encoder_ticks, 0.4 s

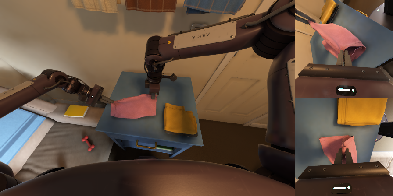R joints 120 13 -122 95 -63 30 83, 478 -41 137, -5 0 -100, -100 5 5, 9. L joints 72 68 -83 94 -59 38 150, 473 213 93, -4 -76 -65, -49 58 -65, 2. Torso joints 682. Base. Camera 130 0 585, 60 -1 -80, -2 -100 0
3416,2191,657,3130,1333,2384,2996,9,2872,2825,1104,3122,1372,2484,3755,2,682,0,0,2048

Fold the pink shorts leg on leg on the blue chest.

3372,2148,616,3026,1354,2404,2937,5,2885,2776,1078,3054,1372,2493,3834,4,681,0,0,2048
